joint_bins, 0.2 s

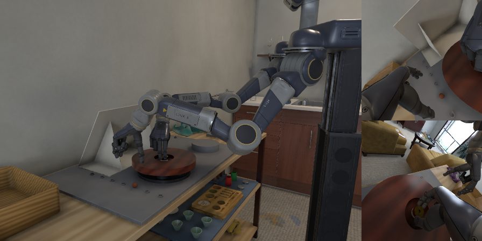R joints -23 62 0 25 36 -78 -78, 570 117 88, 0 -1 -100, -11 99 -1, 27, tips 15 24 124, 24 66 126, 7 66 125, -10 40 66, -21 39 60. L joints 37 51 -39 64 43 -71 -20, 642 300 137, 0 0 -100, -95 32 0, 92, tips 15 7 124, 24 -101 126, 6 -101 125, -10 -40 66, -22 -39 60. Torso joints 650. Base. Camera 269 1132 455, 22 -96 -20, -97 -22 1

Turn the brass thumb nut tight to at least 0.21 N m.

128 130 129 121 130 130 121 67 128 128 128 128 128 128 128 128 128 128 128 128 128 128 128 128 128 128 128 128 128 128 246 128 128 128 128 128 128 128 128 128 128 128 128 128 128 128 128 128 128 128
